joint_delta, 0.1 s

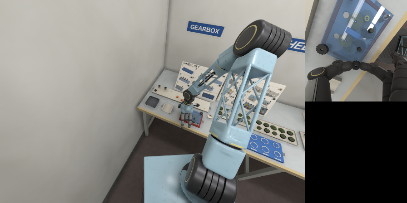R joints 30 48 23 123 -51 22 -143, 564 -96 32, -4 0 -100, -100 3 4, 17, tips 0 -22 157, 30 104 171, 0 19 159, -30 105 171. Torso joints 600. Base. Camera 16 199 930, 63 -3 -78, -5 -100 0

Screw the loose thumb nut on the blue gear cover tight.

R479492472500558480617485t500514493i500492504m500478488r500493504 B500500500
